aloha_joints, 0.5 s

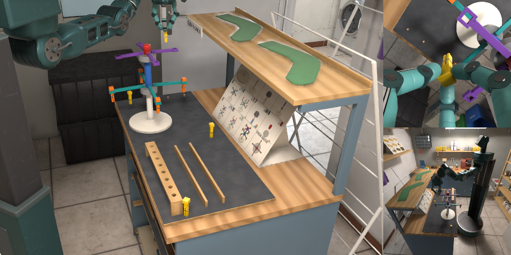R joints -4 81 48 -23 -93 -152, 713 -3 394, 3 0 -100, -84 54 -3, 17, tips 0 -17 152, 13 8 152, -15 9 153. Torso joints 727. Base. Camera -601 -793 834, 77 39 -51, 46 -89 1
[-0.064, 1.415, 0.846, -0.397, -1.628, -2.652, 0.11, 0.000, -0.017, 0.152, 0.013, 0.008, 0.152, -0.015, 0.009, 0.153, 0.727, 0.000, 0.000, 0.000]

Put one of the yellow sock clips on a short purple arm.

[-0.193, 1.338, 1.093, -0.250, -1.767, -2.867, 0.01, 0.000, -0.010, 0.149, 0.010, 0.005, 0.151, -0.007, 0.001, 0.149, 0.727, 0.000, 0.000, 0.000]
